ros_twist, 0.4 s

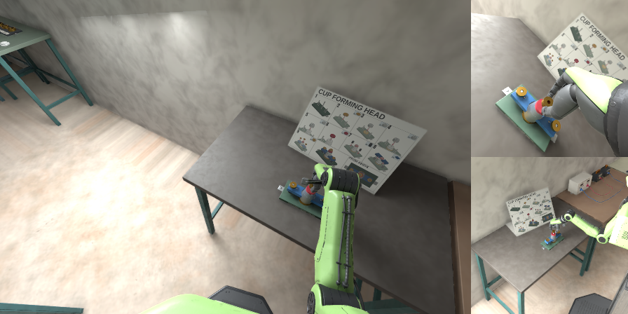R 561 -164 122, 0 0 -100, 100 -3 0, 11, tips 16 30 124, 16 66 125, 6 45 63, -10 43 56. Base. Camera 123 18 767, 60 15 -78, 25 -97 0

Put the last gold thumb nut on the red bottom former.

twist: {linear: {x: -0.001, y: -0.001, z: -0.015}, angular: {x: 0.00, y: 0.00, z: 0.00}}
gripper: {position: 0.000}
thumb: {thumb_x: -0.004, thumb_y: -0.043, thumb_z: 0.011}
index: {index_x: -0.005, index_y: 0.038, index_z: 0.011}
middle: {middle_x: 0.000, middle_y: 0.000, middle_z: 0.000}
ring: {ring_x: 0.000, ring_y: 0.000, ring_z: 0.000}
cmd_vel: {linear: {x: 0.000, y: 0.000}, angular: {z: 0.000}}
